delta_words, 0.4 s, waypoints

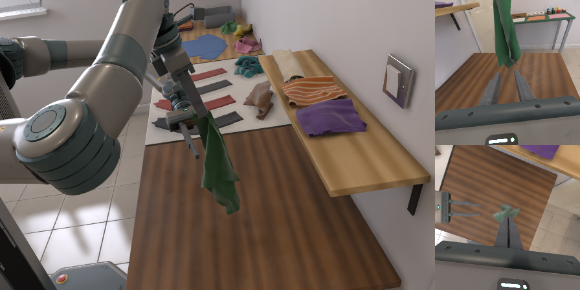R -82 386 714, 26 96 8, 30 0 -95, 2. L -109 604 857, 35 39 -85, -93 0 -38, 36. Base. Camera 1528, -6 56 82, 99 11 0

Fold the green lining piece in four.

R right 1 away 1 cw 11 close 2 L left 1 up 5 near 21 tipnear 1 ccw 5 open 3 B500500500
